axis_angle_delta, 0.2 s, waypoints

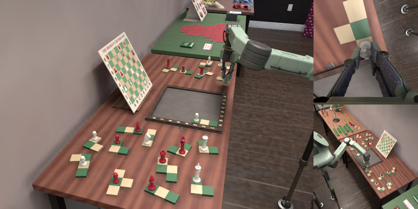R 612 -197 92, 0 0 -100, -91 43 0, 19. Base. Camera 682 1183 731, 19 -83 -53, -97 -23 1

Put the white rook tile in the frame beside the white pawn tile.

position: 0.0 0.0 0.8; rotation: -0.34 0.88 -0.32 0.1; gripper: 0.0
